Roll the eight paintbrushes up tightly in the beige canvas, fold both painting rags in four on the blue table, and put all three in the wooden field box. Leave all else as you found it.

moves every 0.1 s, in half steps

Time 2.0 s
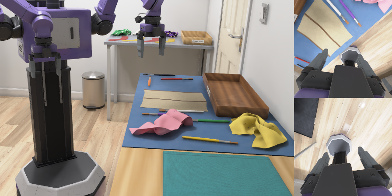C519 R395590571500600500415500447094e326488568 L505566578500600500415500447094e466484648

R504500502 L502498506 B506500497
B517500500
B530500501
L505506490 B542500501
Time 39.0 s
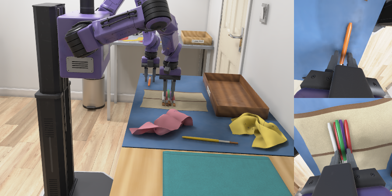C519 R528615594500600500600500495024e507518524 L507618662500600500400500505031e478488683

L500500500500500500497
L500500500500500500497
L500500500500500500497
L500500500500500500497
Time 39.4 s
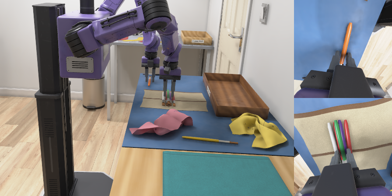C519 R528615594500600500600500495024e507518524 L507619662500600500400500505023e478488683

L499500498500500500497
L499500498500500500497
L500500500500500500497
L500500500500500500497
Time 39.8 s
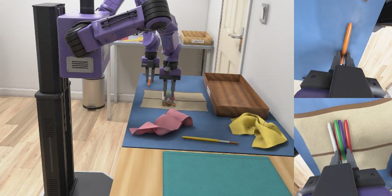C519 R528615594500600500600500495024e507518524 L507619662500600500400500505017e478488683

L500500500500500500497
L500500500500500500497
L500500500500500500497
L500498500500500500497
hold
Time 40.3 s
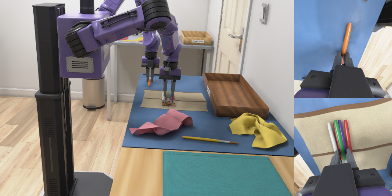C519 R528615594500600500600500495024e507518524 L507619662500600500400500505013e478488683

L500500500500500500497
hold
L500500500500500500497
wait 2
R500494500
R500486500
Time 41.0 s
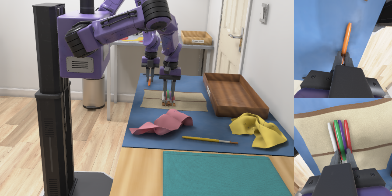C519 R528614594500600500600500495024e507518524 L507619662500600500400500505013e478488683

R500472497e494492490
R502460493e490486482
R502448485500502500500e485478476
R506438476500506500500e479472473
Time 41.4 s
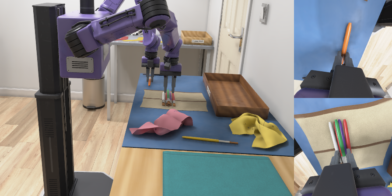C519 R529609593500600500600500495024e505515521 L507618662500600500400500505013e478488683

R509436468500516500500 L500496500
R511440461500528500500 L499490498
R512446453498538501500 L500478494
R514448446498544501500 L501470492
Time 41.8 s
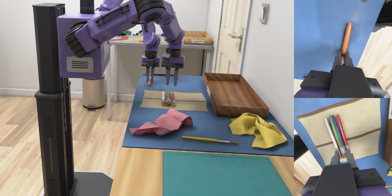C519 R530598586501600500598499482024e500509515 L507617661500600500400500505013e477487684

R517452437498544501500 L506460482500500497500
R519456430500544500503e462480451 L508454472500500494500
R519460425500544500500e462486448 L511452458501500492500
R521464418500544500500 L512454447499500490500
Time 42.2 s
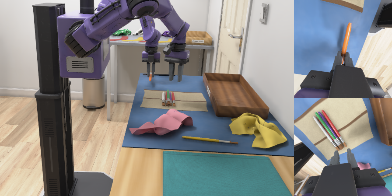C519 R534590575500600500590500457027e494505507 L508610657503600500400503505013e471484683

R524468415500544500500 L514460440499500490500
R524474412498544501500 L514466434498500489500
R525480410498544501500 L516472433498500489500
R525484407498544501503e463504455 L516476430498500489500
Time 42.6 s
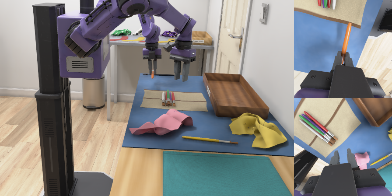C519 R537586563500600500578500437027e487503499 L511604648508600500400508505013e468480677

R527488403500544500500 L518482429499500490500
R528490401500546500500 L519484428499500490500
R528496401500546500500 L518488426499500490500
R525500407498542501500 L516490430498500491500e507498454
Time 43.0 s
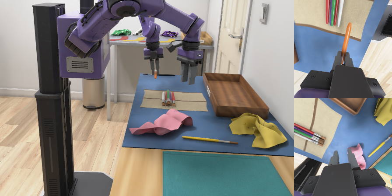C519 R543584544500600501556501417030e481505492 L514601635515599500401515505013e468479667

R517502435498530501500 L510494451e518506493
R509500465 Le529516539
L503500495499500498500e536528572
L501500502e541538586
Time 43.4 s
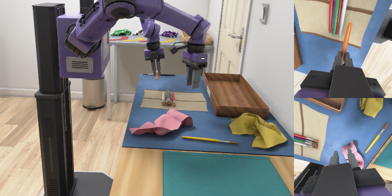C519 R545584536500600501545501411030e479505489 L516600628517598499402517505013e472481670

Le545548594
Le546558595
R504504480500508500503 L505500488500500497500e544552565
R512508453500522500500e490512482 L511500467500500494500e536530511
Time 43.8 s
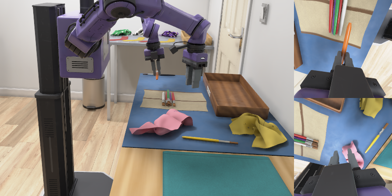C519 R545584536500600500545500410030e479505489 L516600628518598499402518505013e479489685

R521512423500534500500e487518476 L515498444501500492500e530508461
R523518408500540500500e486520475 L516500427499500490500
R525522404500544500500e490518479 L517502422499500490500
R525526410499544498500e493518482 L518506426499500490500
